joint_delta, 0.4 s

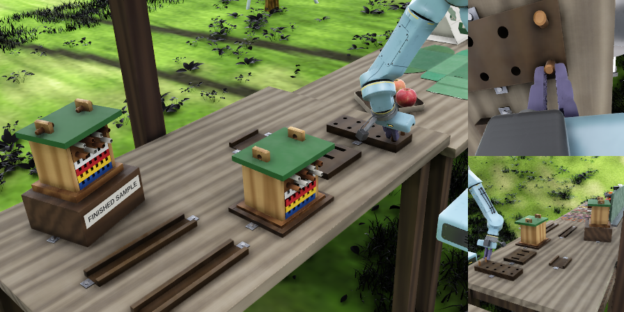R joints -25 24 -6 129 -46 48 125, 416 48 48, -1 -42 -91, -100 1 0, 11. Torso joints 473. Base. Camera -295 1334 771, 64 -60 -47, -71 -70 -8

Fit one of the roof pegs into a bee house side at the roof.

R501490501497502514486497 B500500500
